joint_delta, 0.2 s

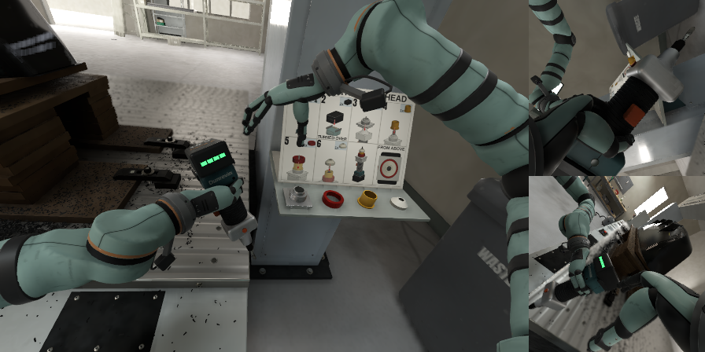R joints 108 86 -56 103 139 -81 5, 545 -208 327, 19 3 -98, 45 89 11, 81, tips 13 -10 103, 18 88 104, 3 90 105. L joints 92 41 -69 112 12 -39 26, 569 -122 210, 88 -36 -30, 27 91 -30, 23, tips 19 -22 103, 17 -60 104, 4 -56 104. Torso joints 119. Base. Head -24 20. Camera 244 -40 485, 71 -38 -59, -39 -91 12

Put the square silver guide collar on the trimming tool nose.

R463561487514471553578499t500499500i500502500m500500500 L454501553501542520566485t500469487i500523493m500506497 B500500500
